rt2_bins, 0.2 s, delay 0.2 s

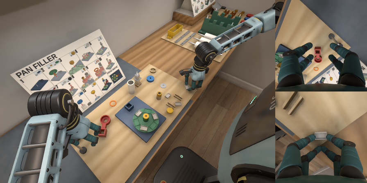R 320 -281 24, 0 0 -100, 76 -65 0, 26, tips 19 -21 130, 19 21 131, -19 6 131, -19 -6 131. L 459 275 135, -1 0 -100, 78 62 -1, 43, tips 18 30 131, 19 -29 131, -19 -29 131, -19 29 131. Base. Camera 204 262 608, 43 -43 -79, -74 -67 -3

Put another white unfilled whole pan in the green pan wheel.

0 127 129 137 129 127 124 230 128 128 128 128 128 128 128 128 128 128 128 128 128 128 128 128 128 128 156 128 128 128 128 128 128 128 128 128 128 128 128 128 128 128
